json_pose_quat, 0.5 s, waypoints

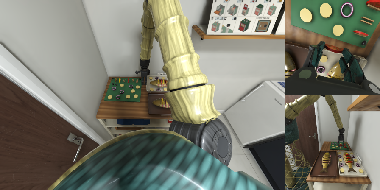R 662 -540 111, 2 -1 -100, 74 -68 2, 56. Base. Head -40 50. Camera 109 -51 790, 49 -41 -77, -65 -76 0
{"arm": {"position": [0.662, -0.540, 0.111], "rotation": [0.006, 0.915, 0.403, 0.006], "gripper": 0.056}, "base": [0.000, 0.000, 0.000], "head": [-0.703, 0.881]}

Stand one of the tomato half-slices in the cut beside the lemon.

{"arm": {"position": [0.467, -0.560, 0.109], "rotation": [0.004, 0.912, 0.411, 0.003], "gripper": 0.055}}
